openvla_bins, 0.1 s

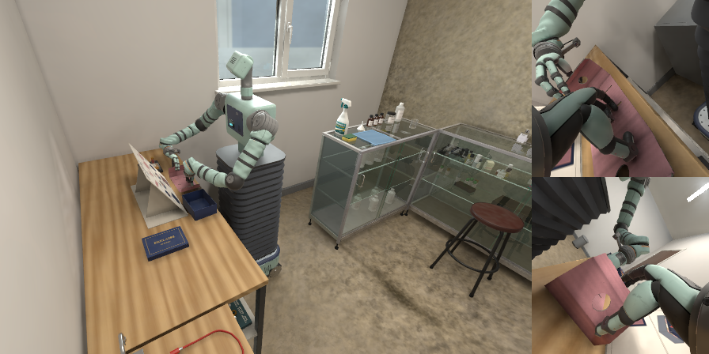R -547 -45 1586, 10 99 -2, 59 -8 -81, 77, tips 12 -6 104, 18 84 106, 3 84 105. L -446 48 1559, -3 87 50, 56 43 -71, 28, tips 13 -11 90, 13 -67 90, 5 -36 62. Base. Camera 864, 5 -86 -51

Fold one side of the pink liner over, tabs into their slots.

125 127 132 128 128 128 230 128 128 128 128 128 128 128 128 128 128 128 128 128 128 128 94 128 128 128 128 128 128 128 128 128 128 128 128
